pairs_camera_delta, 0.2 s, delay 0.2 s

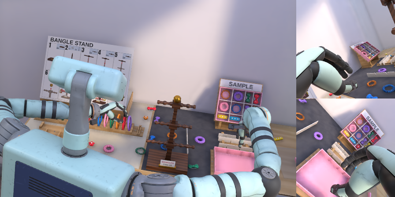R 353 162 1427, -9 84 53, 14 -52 84, 38, tips 12 14 104, 18 65 106, 3 65 105. L -104 81 1551, 66 60 45, -57 79 -22, 15, tips 13 -24 105, 18 -52 105, 3 -52 105. Base. Camera 1801, 9 -84 -53

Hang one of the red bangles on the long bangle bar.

R: position x=+0 y=+0 z=+0 rotation rx=+0.0 ry=+0.0 rz=+0.0 grip=+1 thumb thumb_x=+0 thumb_y=+0 thumb_z=+0 index index_x=+0 index_y=+0 index_z=+0 middle middle_x=+0 middle_y=+0 middle_z=+0 | L: position x=-41 y=-6 z=+60 rotation rx=+12.3 ry=-0.1 rz=+12.2 grip=-10 thumb thumb_x=+1 thumb_y=-9 thumb_z=-3 index index_x=+0 index_y=+5 index_z=-1 middle middle_x=+0 middle_y=+2 middle_z=+0 | base forward=+0 left=+0 turn_left=+0.0
